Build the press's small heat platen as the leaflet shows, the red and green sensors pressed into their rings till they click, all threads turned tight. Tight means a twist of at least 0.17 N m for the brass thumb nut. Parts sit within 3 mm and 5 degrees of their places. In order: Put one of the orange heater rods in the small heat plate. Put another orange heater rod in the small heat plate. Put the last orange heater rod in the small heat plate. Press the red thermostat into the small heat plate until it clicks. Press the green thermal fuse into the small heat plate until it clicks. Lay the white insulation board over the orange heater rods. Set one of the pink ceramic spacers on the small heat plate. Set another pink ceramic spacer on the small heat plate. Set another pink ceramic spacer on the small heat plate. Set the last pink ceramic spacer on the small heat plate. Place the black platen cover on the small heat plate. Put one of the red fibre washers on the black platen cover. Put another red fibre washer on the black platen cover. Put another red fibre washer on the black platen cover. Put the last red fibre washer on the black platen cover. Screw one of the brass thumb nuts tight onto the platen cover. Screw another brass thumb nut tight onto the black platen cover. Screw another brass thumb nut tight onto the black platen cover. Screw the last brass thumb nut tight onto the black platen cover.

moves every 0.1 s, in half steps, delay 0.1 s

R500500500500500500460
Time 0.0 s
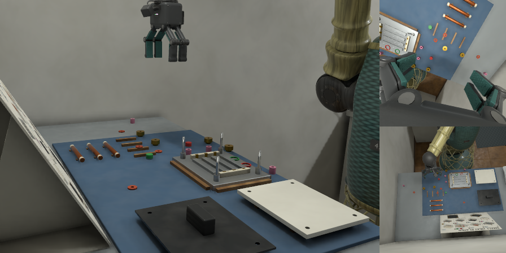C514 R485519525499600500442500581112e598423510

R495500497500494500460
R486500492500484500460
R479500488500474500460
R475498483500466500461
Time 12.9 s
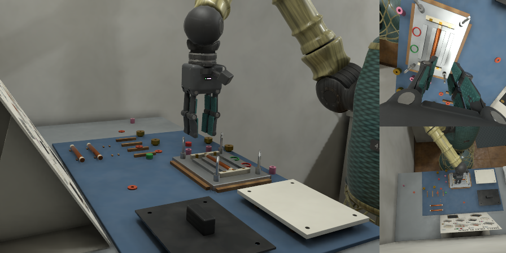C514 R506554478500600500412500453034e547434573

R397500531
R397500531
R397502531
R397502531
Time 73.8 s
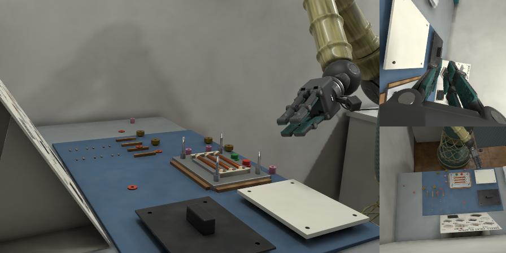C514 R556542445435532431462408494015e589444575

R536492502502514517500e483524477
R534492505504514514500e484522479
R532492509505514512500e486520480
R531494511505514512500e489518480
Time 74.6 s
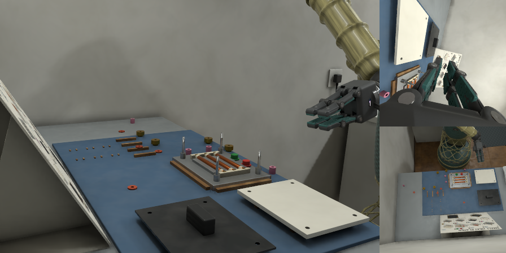C514 R570539448418521447479402493015e583452567

R516496509504508505500e494508490
R513498510504506505500e496506491
R509498505e499504495
R505498503502502501500e499504497
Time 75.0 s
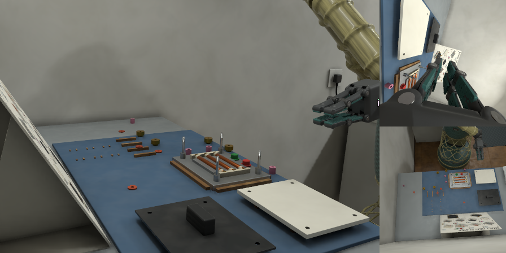C514 R574538451414519452483402491015e582454564

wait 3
R500500500
hold
R499500502
hold
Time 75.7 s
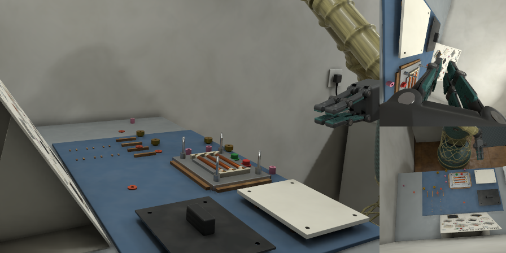C514 R574538451414519453483402491015e582454564

hold
hold
R502532501
R502566501e484534463
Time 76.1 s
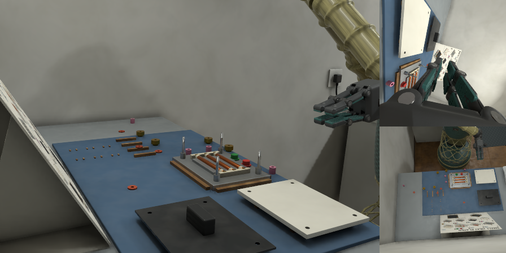C514 R574538451414519453483402491015e582454564

R499590497e478550450
R499596497e479556444
R502580501e485548454
R502556501e490534469
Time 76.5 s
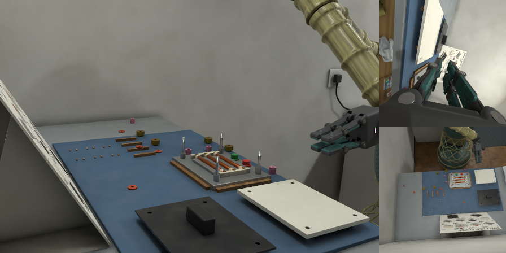C514 R574556451414519453483402491015e578464555

R502528501
R500508500
R500500500
hold
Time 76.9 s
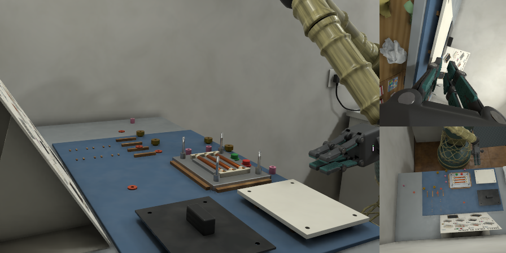C514 R574563451414519453483402491015e577468550

hold
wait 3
R493520496
R486540492
R483546490e487534479
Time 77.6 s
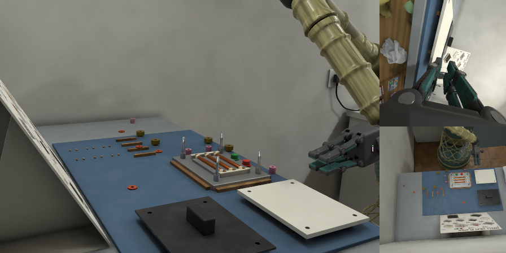C514 R574563451414519453483402491015e576469550

R483536490e488532484
R481524489
R479514488
R481504489
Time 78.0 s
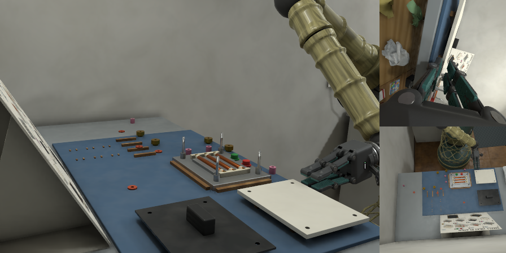C514 R570573449414519453483402491015e574475546

R482502492
R483500493
R486500492
R491498495498500503500
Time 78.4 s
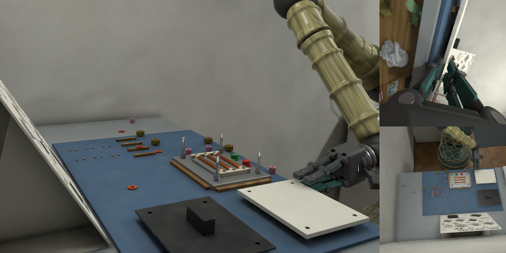C514 R565574447414519453483402491015e574476546

R497498498497500505500
R500498500497500505500
R502498501497500505500e499508495
R503500499497500505500
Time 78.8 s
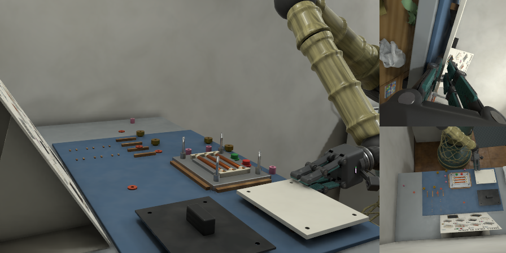C514 R564573446413516453486401493015e574476545

R500500500497500505500
R500498500497500505500
R502498501497500505500
R502498501497500505500
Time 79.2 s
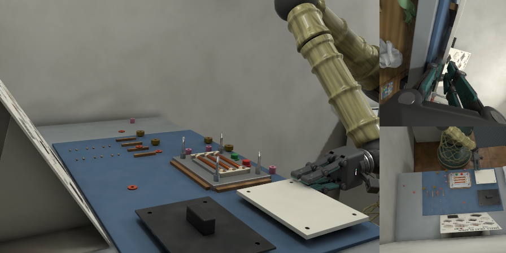C514 R564573446413511452490401495015e574478543

R500498500
R500498500498500503500
R500498500497500505500
hold
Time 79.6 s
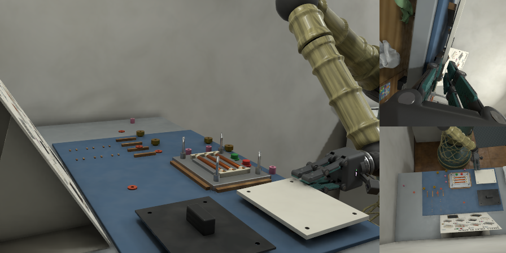C514 R564573446413508452493400496015e575478542

hold
hold
R500500500500500500485
hold
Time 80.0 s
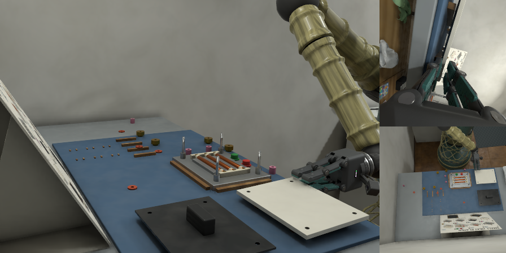C514 R564573446412506452494400497015e575478541

hold
hold
hold
hold
R502486501
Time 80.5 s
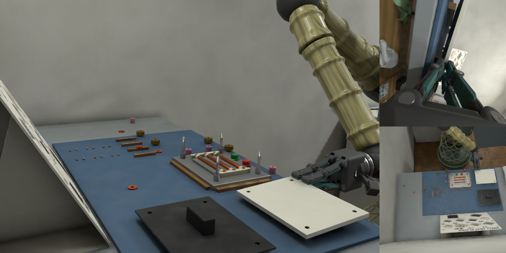C514 R564573446412506452495400497008e575478541

R502468501
R499444502497500505500e509468521
R494430506495500509500e508462530
R477436533495500509500e502458549
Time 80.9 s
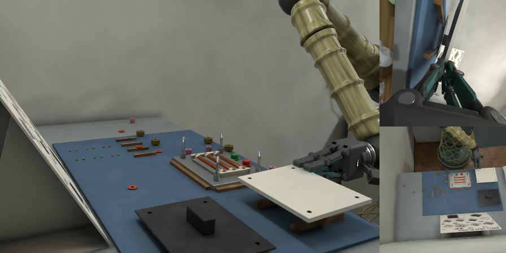C514 R565566446412505452496400498008e576474544

R460452562496500507500e494460568
R446476582e484470581
R442492589e480480583
R442500589e480484583
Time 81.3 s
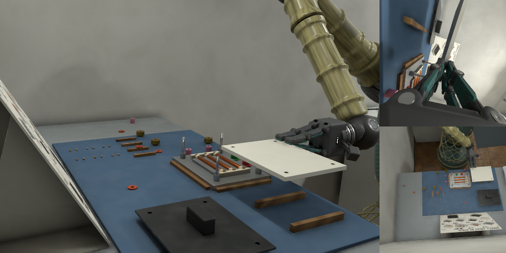C514 R557556458412500452500400500008e575465558

R441500591e484486585
R441500591e485488586
R439498590e488490590
R443500587e492492587
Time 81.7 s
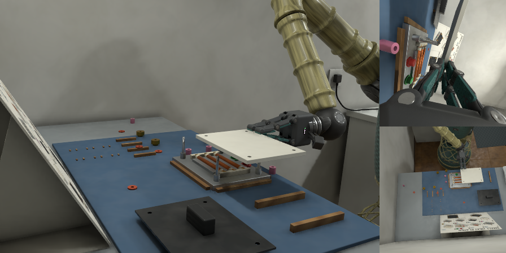C514 R544556478413500452500400500008e571462577

R445500584e494494584
R457500567e496496567
R470498545e499498546
R485500522
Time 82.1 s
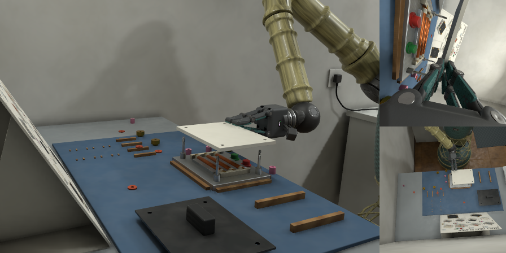C514 R531556496413500452500400500008e570460595

hold
hold
hold
hold
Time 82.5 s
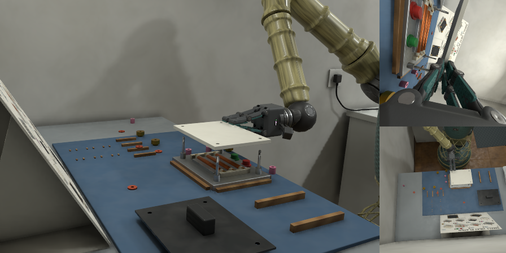C514 R530556498412500452500400500008e570460598

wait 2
R502508504
R502518508
R500520507500502500500
R501516503
R503512499
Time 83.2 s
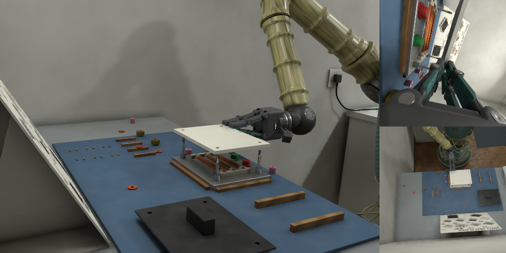C514 R530559499412500452500400500008e569462597

R502510501
R500506500
hold
hold
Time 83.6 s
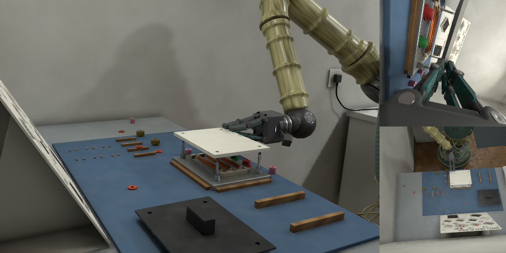C514 R531561499412500453500400500008e568463595

R502500501
R502496501
R502500501
R502504501
